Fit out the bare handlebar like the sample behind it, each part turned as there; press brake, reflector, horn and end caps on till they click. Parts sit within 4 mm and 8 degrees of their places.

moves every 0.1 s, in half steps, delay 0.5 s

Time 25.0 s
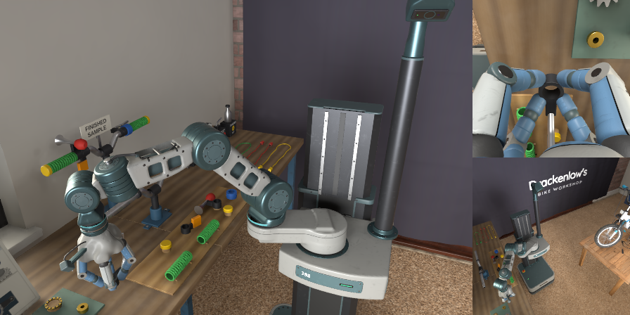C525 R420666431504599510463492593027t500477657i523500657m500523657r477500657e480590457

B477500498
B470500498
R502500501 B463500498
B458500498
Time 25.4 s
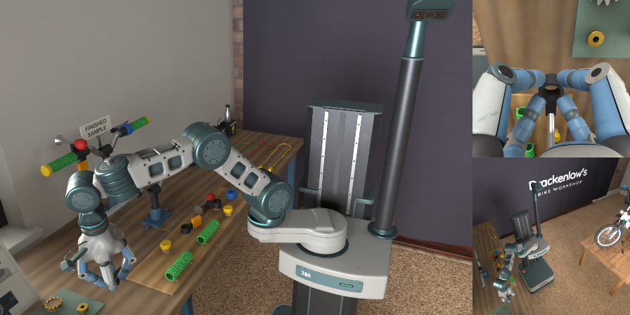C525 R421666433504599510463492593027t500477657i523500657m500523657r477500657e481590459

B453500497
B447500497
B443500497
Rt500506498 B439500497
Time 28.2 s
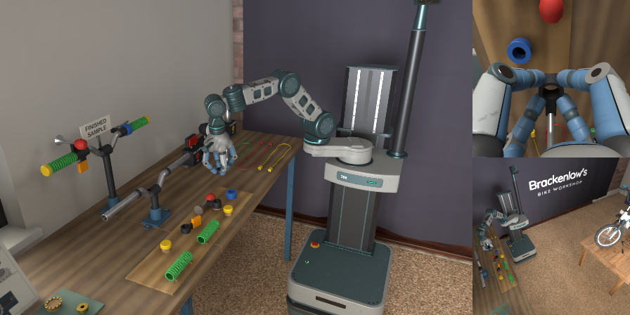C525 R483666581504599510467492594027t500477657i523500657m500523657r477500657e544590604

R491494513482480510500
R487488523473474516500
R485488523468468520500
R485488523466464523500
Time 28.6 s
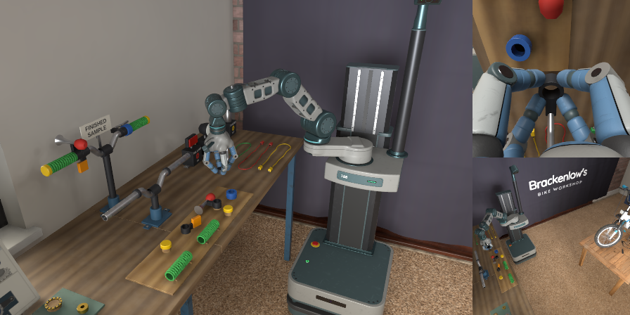C525 R483666581504599510467492594027t500477657i523500657m500523657r477500657e544590605

R485486526466464526500
R485486526467464529500
R484488525470464531500
R484488525471466534500
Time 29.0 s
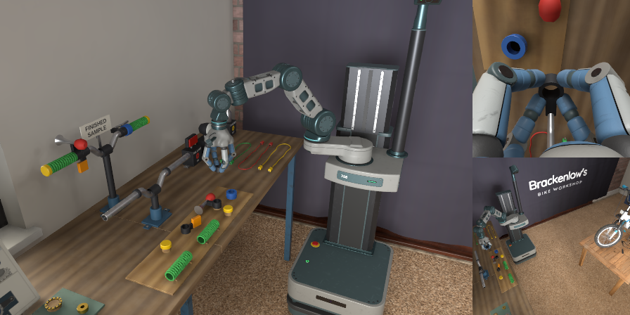C525 R480665584493600493451503587027t500477657i523500657m500523657r477500657e548585618

R484488525471468536500
R484488525473470537500
R484490525475470538500
R482492524477472542500
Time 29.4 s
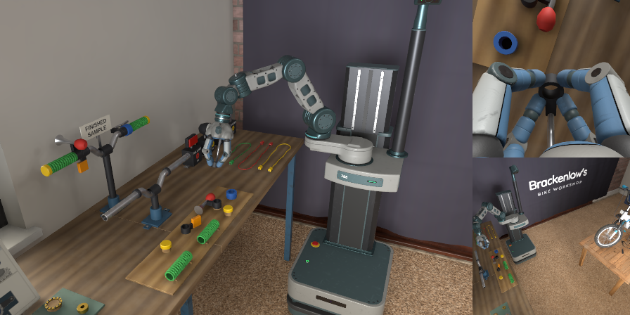C525 R475662589477590464426507567027t500477657i523500657m500523657r477500657e554582634

R480492523477474542500
R480492520478476545500e482534553
R478494519479478546500
R479496517481482547500
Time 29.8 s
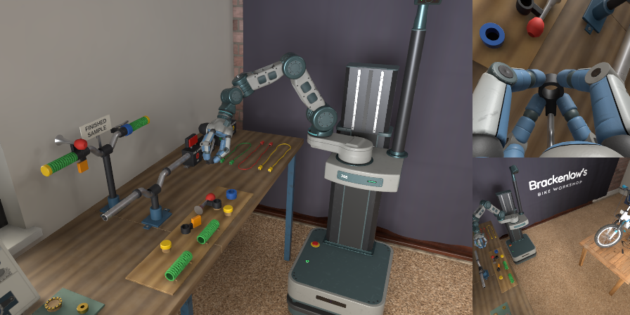C525 R472660593465576445414498551027t500477657i523500657m500523657r477500657e556582646

R477498514480484549500
R473498511480486549500
R472500513482488550500
R473502509483492551500
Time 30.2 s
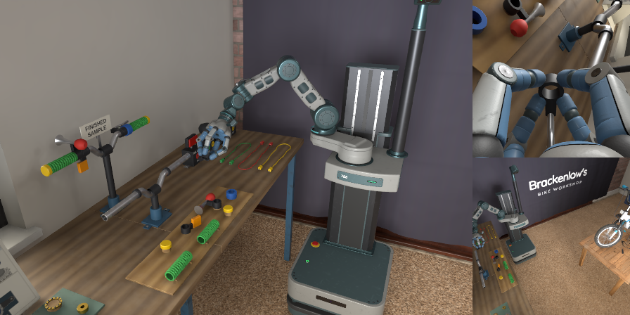C525 R467658597456553427410475537027t500477657i523500657m500523657r477500657e553589656

R472502506482494550500
R476502504484496542500
R483504501488500533500
R490500501494500520500
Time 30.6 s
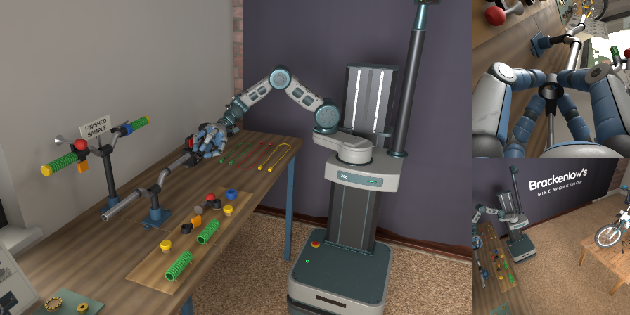C525 R461657600450521416423445533027t500477657i523500657m500523657r477500657e544602664

hold
R501500498
hold
R499500497
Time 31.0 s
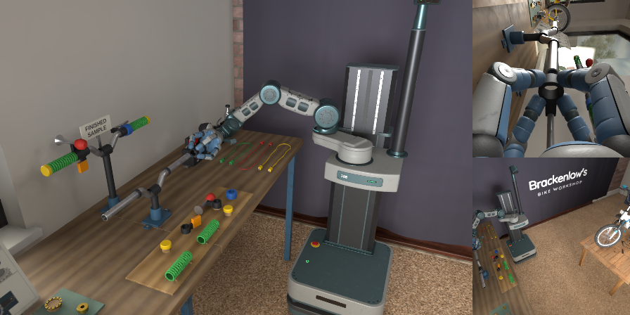C525 R456656601449499414439430537027t500477657i523500657m500523657r477500657e536619667

R495500490501500498500
R491500477502498497500
R489500473505498496500
R488500475505498496500
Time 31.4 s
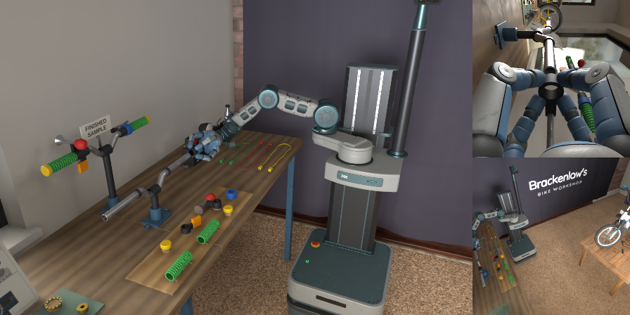C525 R456656600449497414441428537027t500477657i523500657m500523657r477500657e535621667

R491498477
R492498480
R494498484
R494500487i488499494r513499494
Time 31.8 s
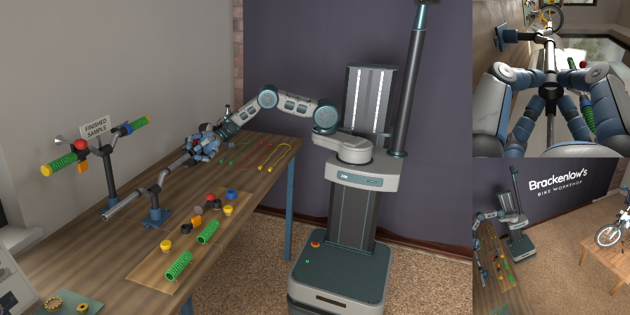C525 R454657597450499413439429535027t500477657i523500657m500523657r477500657e534620664

R495500492
hold
Ri488499495r513499494
hold
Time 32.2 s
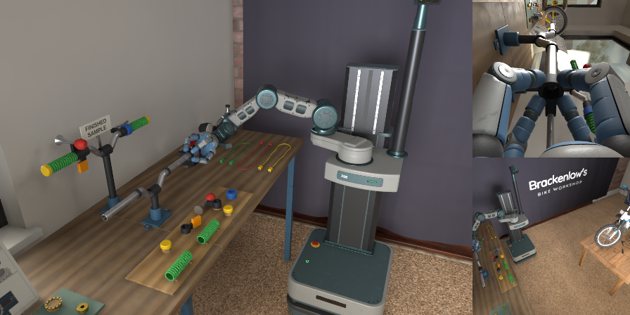C525 R452656592451501413438429534027t500477657i523500657m500523657r477500657e533619661

R499500497
R492500483i488499495r513499494
R485500464i488499495r513499494
R477500447i488499495r513499494e489514466
R473498439i488499495r513499494e489510459
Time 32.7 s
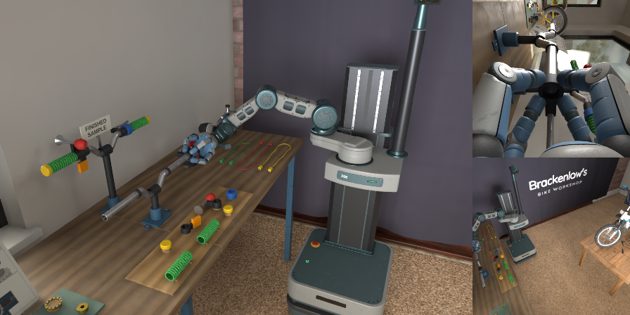C525 R452656591450501413438429534027t500477657i523500657m500523657r477500657e532620660

R477498447500506500500i488499495r513499495
R486500460500514500500i488499495r513499495
R497500479500520500500i488499495r513499494
R502500489500524500500i488499495r513499494
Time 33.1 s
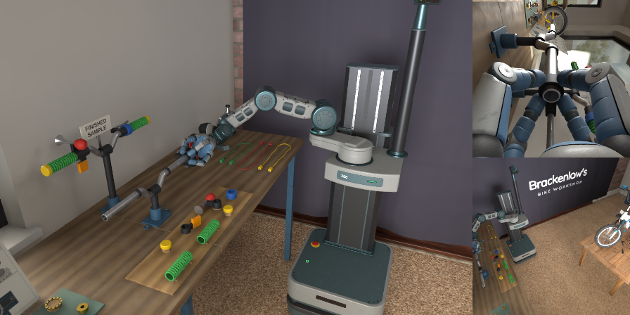C525 R449656584451501413438429534027t500477657i523500657m500523657r477500657e531621656

R503500492500526500500i488498495r513498494
R503500492502528501500i488498495r513498494
R504500491502526501500i488498495r513498494
R503500488500526500500i489498495r514498493
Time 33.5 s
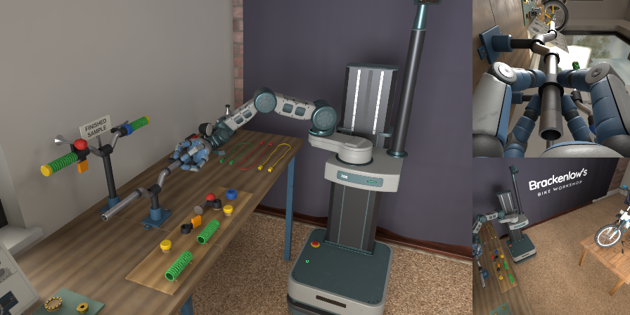C525 R445656576443501418442429540027t500477657i523500657m500523657r477500657e530618648

R502500487500526500500i490498496m499486493r514498493
R502502487500528500500i490499496m499486493r515499493
R500502486500528500500t500505499i491499497m499486493r515499493
R498502484500524500500i491499497m499485493r515499493
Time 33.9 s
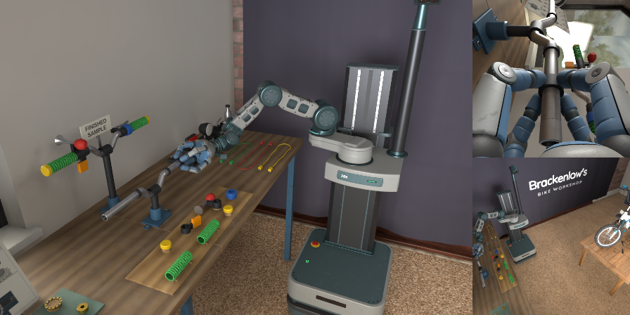C525 R446656576427500431452429551027t500477657i522500656m500524658r476500658e534609642

R495502485500510500500i491499497m499485493r515499493
R492500483500494500500i491499497m499484492r516499492
R487500480500488500500i490499497m499486493r514499493
R488500475500490500500i490499496m499489495r512499494
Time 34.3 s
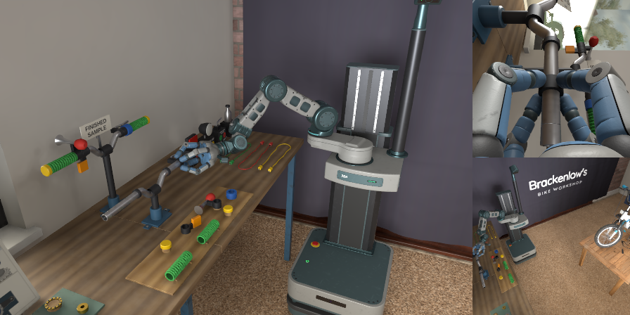C525 R446656575417500444461429558028t500477657i522500656m500525658r475500658e537601632

R482500457500494500500t500506497i490499496m499490495r511499494
R477500447500496500500i490499496m499490496r511499495
R476500446i491499496m499490496r512499495
R479500452i491499496m499490496r512499495
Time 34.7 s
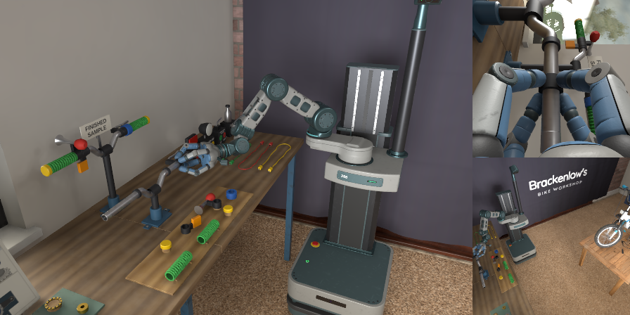C525 R445656573417500444461429558025t500477657i522500656m500521656r478500656e536601630

R484500466i491498496m499490495r512499495
R490500479i491498496m499490495r512498495
R494500487i491498496m499490495r511498495
Ri490498496m499490496r511498495
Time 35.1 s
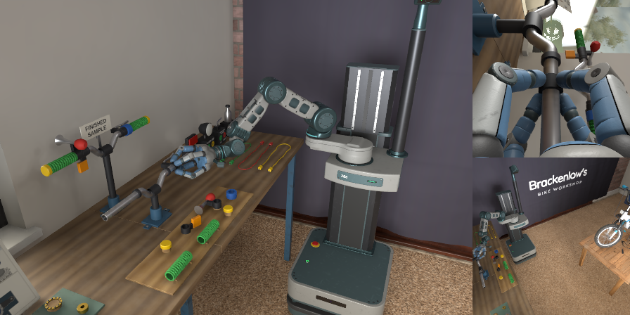C525 R441656565419500442459429557025t500477657i522500657m500521656r478500656e534603625

Ri490498496m499490496r511498495
Ri490498496m499490496r511498495
Rt500508497i487498495m499487495r514498494
R496500488t500514494i478498489m499478489r523498488
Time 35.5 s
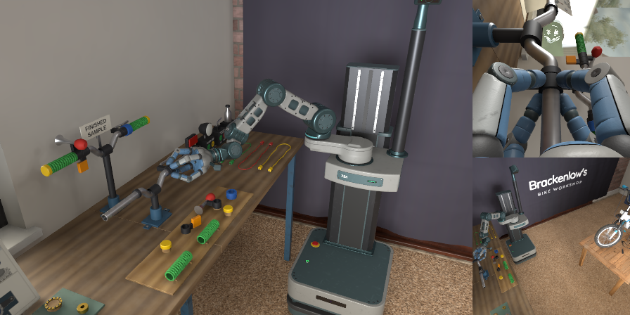C525 R439656561418500442460429557025t500477657i522500657m500521656r478500656e533604622

R495500485t500518491i473498485m499474485r527498484
R493500478i474498485m499474485r527498484
R488500471i474498485m499474485r527498484
R483500460t500518491i473500484r527500485
R480500454
R479500455
R479500455
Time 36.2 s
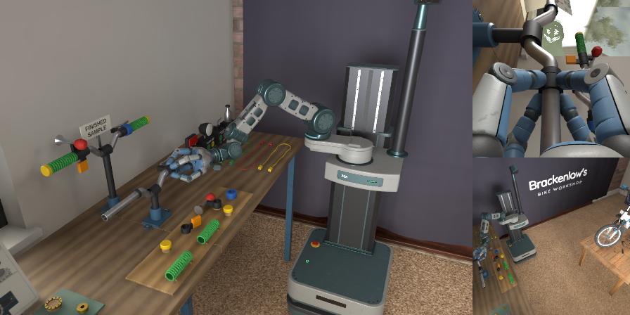C525 R439656561418500443460429558023t500478656i521500656m500520656r479500656e533604621

R479500455
hold
R480500458
R487500472
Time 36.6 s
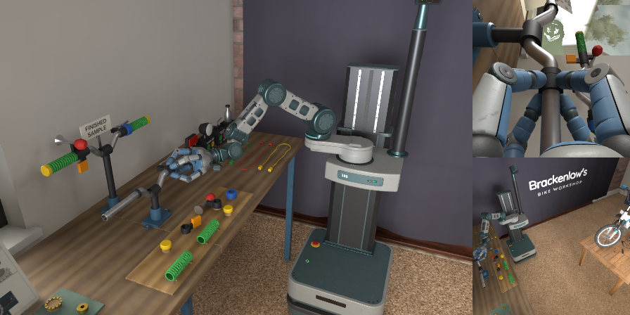C525 R439656561418500443460429558023t500478656i521500656m500520655r479500656e533604620

R494500487
R498500496
R502500501
R506500506
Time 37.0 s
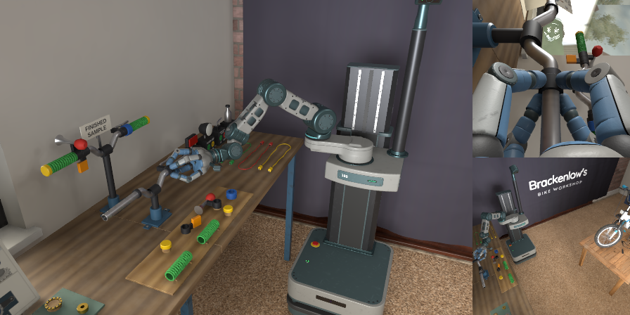C525 R439656560418500443460429558023t500478656i521500656m500520655r479500656e533604619

R507500514
R506500516
R506500516
R506500516500502500500
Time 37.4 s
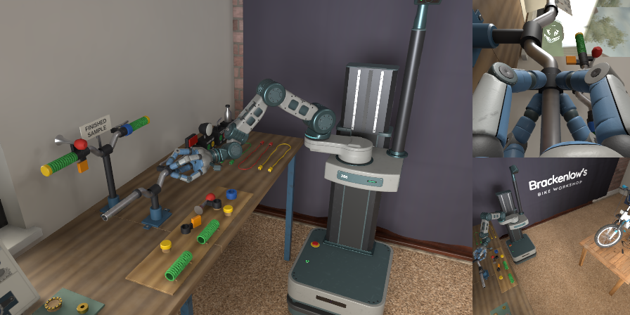C525 R439656561419500442460429557023t500478656i521500656m500521656r479500656e533604621

hold
hold
Rt500513494i480500489m500479489r521500489
Rt500504498i493500497m500493497r507500497
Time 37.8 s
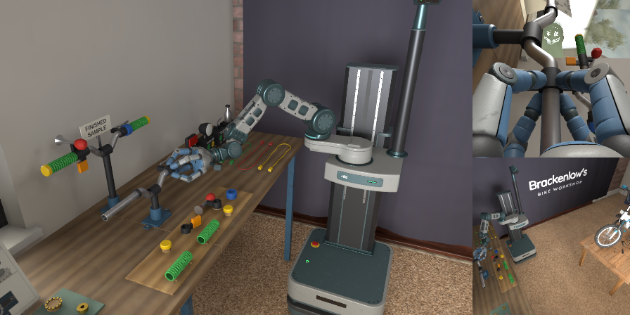C525 R440656561419500441459429557023t500479656i521500656m500521656r479500657e533604623

R507500519t500499500i501500500m500501500r499500500
R505500518t500497500i503500500m500503500r497500500
R502500511t500495500i505500500m500505500r495500500
Rt500493500i508500500m500508500r492500500
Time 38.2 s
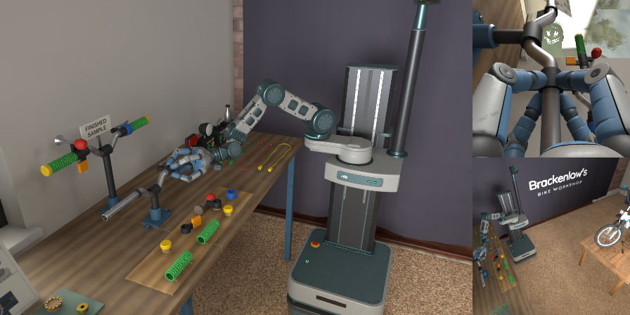C525 R440656561419500441459429557023t500478656i521500656m500521656r479500657e533604623

R502502497t500492500i508500500
R502500497t500496500i505500500
Rt500499500m500503500
Rt500501501i500500501
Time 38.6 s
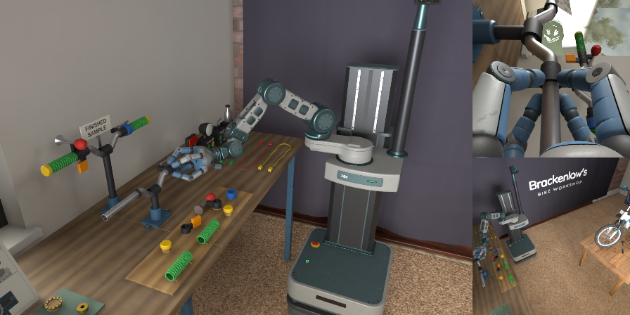C525 R440656564418500442460429557030t500474657i525500657m500524657r475500657e533603624

hold
hold
hold
R511500527t500494500i506500500m500506501r494500500
